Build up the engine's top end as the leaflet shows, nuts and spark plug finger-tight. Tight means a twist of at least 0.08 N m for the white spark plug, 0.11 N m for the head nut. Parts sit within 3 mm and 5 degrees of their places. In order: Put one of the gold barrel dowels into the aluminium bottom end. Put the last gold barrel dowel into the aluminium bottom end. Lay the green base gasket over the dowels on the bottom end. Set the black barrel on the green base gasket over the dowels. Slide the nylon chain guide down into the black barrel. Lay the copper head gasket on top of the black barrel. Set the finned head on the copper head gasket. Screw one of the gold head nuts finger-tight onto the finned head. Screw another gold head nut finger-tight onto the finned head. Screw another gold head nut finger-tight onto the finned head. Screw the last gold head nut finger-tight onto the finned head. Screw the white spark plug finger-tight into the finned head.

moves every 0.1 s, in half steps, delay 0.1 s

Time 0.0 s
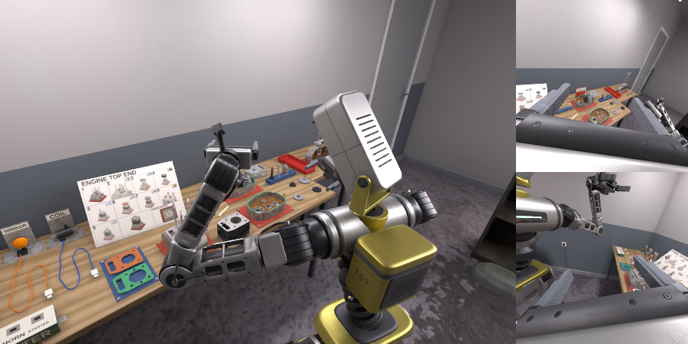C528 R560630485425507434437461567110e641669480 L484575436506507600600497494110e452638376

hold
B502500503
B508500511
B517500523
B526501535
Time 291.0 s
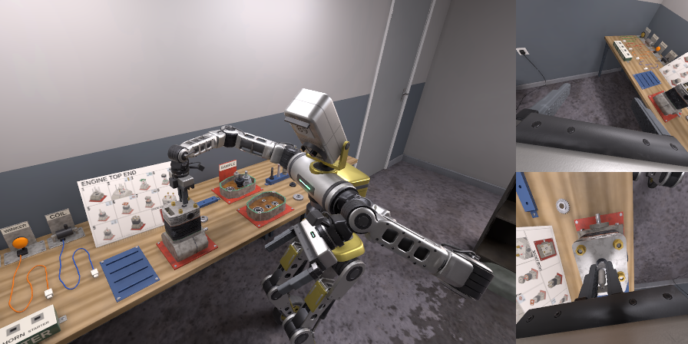C528 R427664485500600500570500429015e468612544 L510618359420558484481499598110e618619359

R500504500
hold
hold
R500500500500548500500
R500500500500594500500
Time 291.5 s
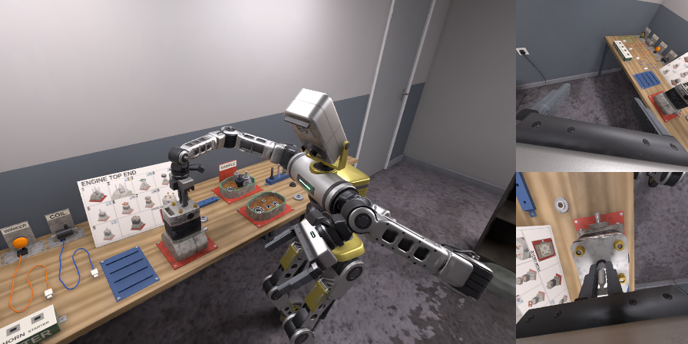C528 R427665485500600500570500429015e468612544 L510618359420558484481499598110e618619359

R500498500500612500500
R500498500500612500500
R502498498500614500500
R502498498500614500500
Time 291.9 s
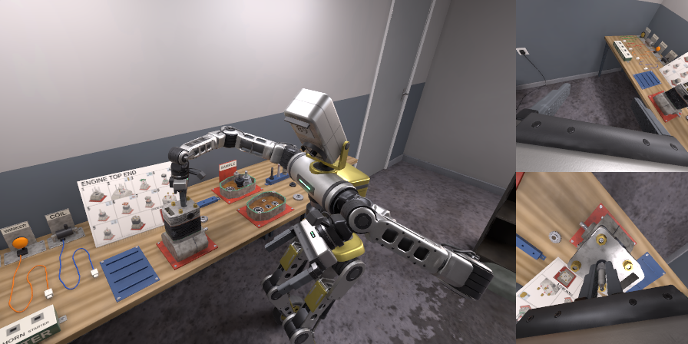C528 R427665485500600500503500400015e468612544 L510618359420558484481499598110e618619359

R502498498498614500500
R502498498498614500500e502490500
R502498498500614500500
R500498498500614500500
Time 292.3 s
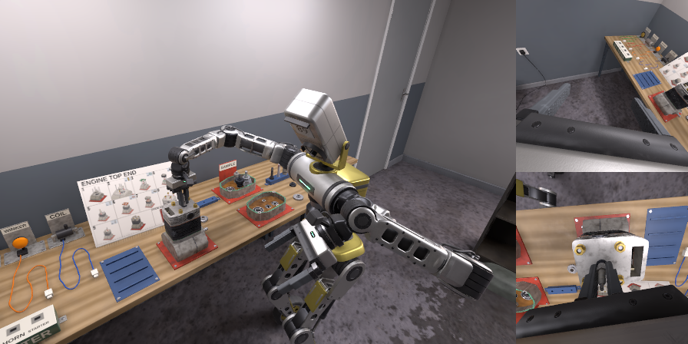C528 R427665485500600500427500431015e468611544 L510618359420558484481500598110e618619359

R500498498498614500500
R500498496498614500500e502488498
R500498496498614500500
R500498496498614500500
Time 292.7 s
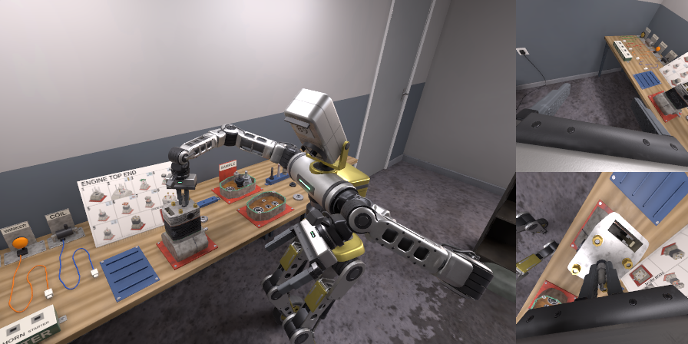C528 R427665485500600500400500509015e468609544 L510618360420558484481499598110e618619359

R500498496498614500500
R500498496500614500500
R498498496500614500500e502488494
R498498496498614500500
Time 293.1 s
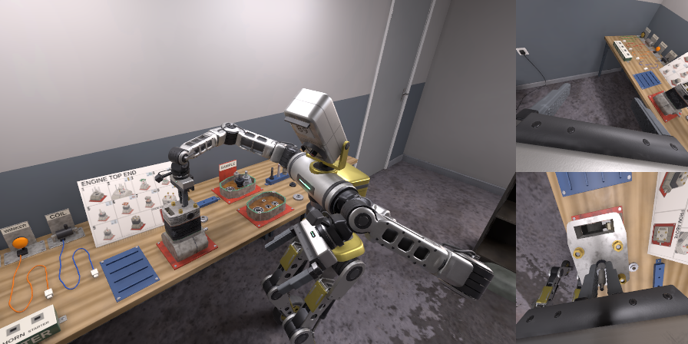C528 R427665485500600501440500580015e468608543 L510618360420558484481500598110e619618359

R498498498498614502500
R498498498500614502500
R498498498500614500500e504486496
R498498498498614500500
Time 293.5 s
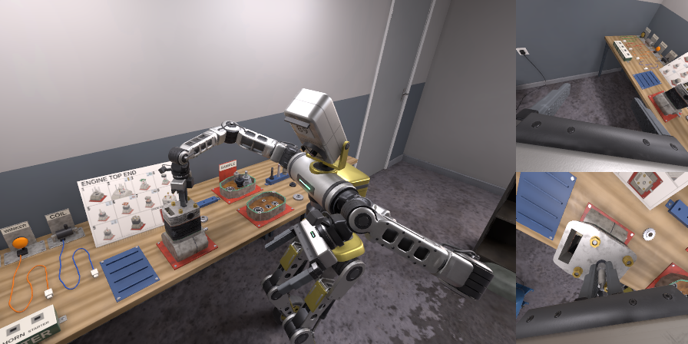C528 R427665485500600500520500598015e469606543 L510618359420558484481499598110e619619359

R498498498500614500500
R498498498500614500500
R498498500500614500500
R498498500500614500500e506482496
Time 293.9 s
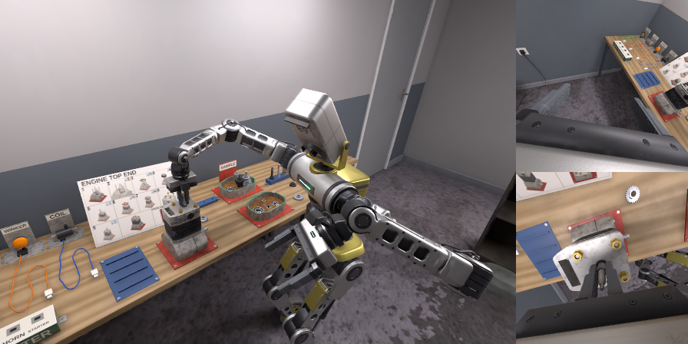C528 R427665485500600500586500551015e470603542 L510618359420558484481499598110e618619359

R498498500500614502500
R500498500500606500500
R500498500500568500500
R500498500500526500500
